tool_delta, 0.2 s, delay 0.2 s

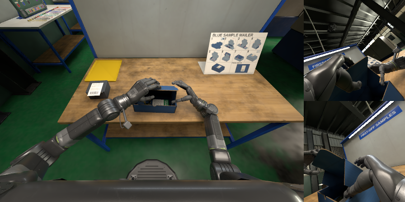R 127 456 414, -98 14 13, 1 -66 75, 93, tips 15 -8 124, 21 101 125, 4 101 125, -13 101 122, -28 101 104. L 16 379 346, 69 53 50, -46 85 -26, 47, tips 15 -16 125, 21 -78 125, 4 -78 125, -12 -79 122, -28 -80 109. Base. Head 0 52. Camera 1426, 0 79 61, 100 0 0

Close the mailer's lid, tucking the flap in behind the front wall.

R500500500500500500499t501501500i500500500m500499500r500500500l500500500 L484514524500500500499t500500499i501501500m500500500r500501500l500500500 B500500500
